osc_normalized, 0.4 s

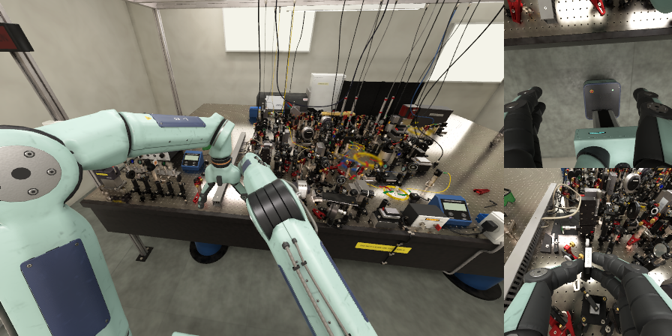R 858 67 1057, 78 -8 -62, -9 -100 2, 7, tips 0 -16 176, 15 13 177, -15 13 178. L 506 162 1147, 0 0 -100, 0 -100 0, 152, tips 0 92 177, 15 -91 178, -15 -91 178. Camera 58 11 1626, 82 10 -57, 12 -99 0

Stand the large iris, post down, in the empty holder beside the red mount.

[0.086, -0.003, 0.012, 0.024, 0.226, -0.003, 1.00, 0.000, 0.000, 0.000, 0.000, 0.000, 0.000, 0.000, 0.000, 0.000, 0.000, 0.000, 0.000, 0.000, 0.000, 0.000, -1.00, 0.000, 0.000, 0.000, 0.000, 0.000, 0.000, 0.000, 0.000, 0.000]
